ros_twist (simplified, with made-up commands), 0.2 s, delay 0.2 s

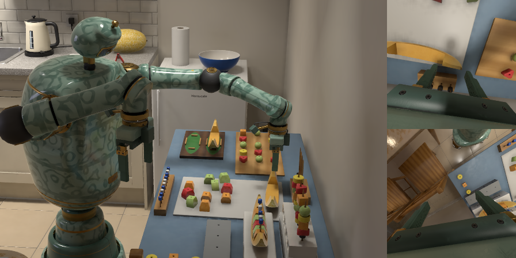R 454 -344 1130, 0 0 -100, 0 100 0, 110. L 646 304 901, 0 -1 -100, -26 97 -1, 66. Base. Camera 1085 -1415 1721, -38 85 -37, 91 41 1

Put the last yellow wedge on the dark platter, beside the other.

right_twist: {linear: {x: 0.000, y: 0.000, z: 0.000}, angular: {x: 0.00, y: 0.00, z: 0.00}}
right_gripper: {position: 0.110}
left_twist: {linear: {x: -0.008, y: 0.002, z: -0.052}, angular: {x: 0.00, y: 0.00, z: 0.00}}
left_gripper: {position: 0.066}
cmd_vel: {linear: {x: 0.000, y: 0.000}, angular: {z: 0.00}}
